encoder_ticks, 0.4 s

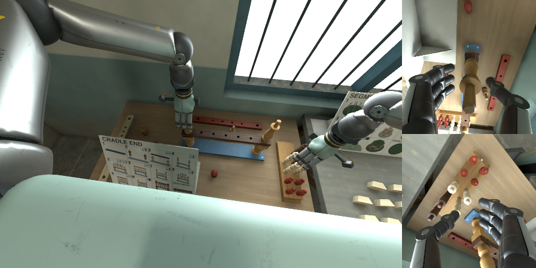R joints 102 71 -125 113 -67 -1 -4, 408 -390 933, -5 6 -100, -69 72 8, 38, tips 0 -28 145, 23 27 147, 0 27 146, -23 26 147. L joints 104 25 -118 103 -67 10 -13, 497 121 993, -5 0 -100, 100 1 -5, 61, tips 0 42 145, 23 -36 147, 0 -36 147, -23 -36 147. Torso joints 832. Base. Head 8 60. Camera 121 6 1541, 49 7 -87, 14 -99 0
3209,2851,628,3331,1285,2037,2001,38,0,-28,145,23,27,147,0,27,146,-23,26,147,3231,2333,710,3220,1285,2166,1896,61,0,42,145,23,-36,147,0,-36,147,-23,-36,147,832,0,0,2048,2136,2731

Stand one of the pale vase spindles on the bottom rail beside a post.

3162,2855,658,3319,1292,2020,1981,38,0,-29,145,23,27,147,0,28,147,-23,26,147,3243,2335,718,3226,1275,2176,1899,59,0,39,145,23,-37,146,0,-37,147,-23,-37,146,833,0,0,2048,2136,2731
